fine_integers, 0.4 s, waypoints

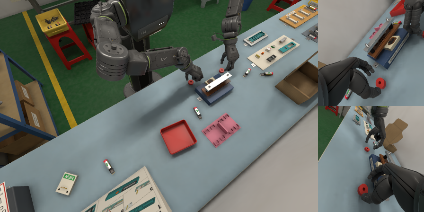R 431 19 41, 0 0 -100, 63 78 0, 38, tips 12 14 105, 20 65 106, 5 65 106, -8 35 49, -18 33 45. L 486 215 49, 1 0 -100, -93 36 -1, 39, tips 13 -13 104, 21 -65 106, 6 -65 105, -8 -34 50, -18 -34 44. Base. Camera 703 -424 675, -36 28 -89, 63 78 -1
43143,1889,4148,-10477,-29606,-12,3830,1222,1405,10468,2030,6465,10574,476,6526,10551,-826,3485,4902,-1794,3344,4464,48569,21494,4920,-17672,25897,-86,3903,1321,-1325,10443,2077,-6474,10564,584,-6502,10549,-837,-3388,4986,-1836,-3410,4423,0,0,0

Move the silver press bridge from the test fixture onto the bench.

46555,3703,8289,-14695,-27779,-97,3945,1220,1291,10467,2027,6467,10570,476,6570,10551,-826,3511,5338,-1777,3311,4623,49673,27074,11478,-20299,23889,-14,5659,1261,-319,10441,1994,-7527,10562,526,-7506,10549,-839,-3425,5498,-1824,-3278,4787,7,-7,1
